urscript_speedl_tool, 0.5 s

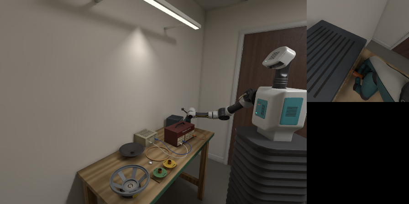R 333 620 1497, -53 83 -17, 36 40 84, 1, tips 17 35 105, 18 57 108, 7 45 63, -10 43 56, -22 42 51. Base. Camera 646, 0 22 98, 100 0 0

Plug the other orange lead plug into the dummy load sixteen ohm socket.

speedl(in_tool([0.020, 0.000, 0.006, 0.00, 0.00, 0.00]), a=5)
rq_move(255)
set_thumb([0.000, 0.000, 0.000])
set_index([0.000, 0.000, 0.000])
set_middle([0.000, 0.000, 0.000])
set_ring([0.000, 0.000, 0.000])
set_little([0.000, 0.000, 0.000])
set_base([0.000, 0.000, 0.000])
